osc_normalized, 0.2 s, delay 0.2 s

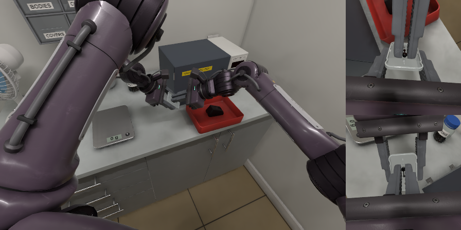R 575 221 157, -2 84 -55, 90 25 36, 6. L 582 235 130, 43 -49 -76, -90 -25 -35, 45. Camera 131 34 560, 64 28 -72, 40 -92 0

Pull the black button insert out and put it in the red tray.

[0.005, -0.030, 0.019, 0.000, 0.000, 0.000, 1.00, 0.000, -0.003, 0.001, 0.000, 0.000, 0.000, 0.35]
